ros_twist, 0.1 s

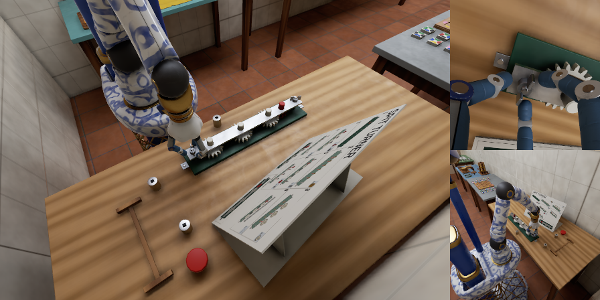R 398 38 905, 0 0 -100, 19 98 0, 35, tips 0 -25 147, 22 13 147, -22 13 147. Base. Camera 773 -45 1423, -51 26 -82, 52 85 -5

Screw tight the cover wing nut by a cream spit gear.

twist: {linear: {x: 0.000, y: -0.005, z: -0.003}, angular: {x: 0.00, y: 0.00, z: 0.00}}
gripper: {position: 0.025}
thumb: {thumb_x: 0.000, thumb_y: 0.022, thumb_z: 0.000}
index: {index_x: -0.019, index_y: -0.011, index_z: 0.000}
middle: {middle_x: 0.015, middle_y: -0.010, middle_z: 0.000}
cmd_vel: {linear: {x: 0.000, y: 0.000}, angular: {z: 0.00}}
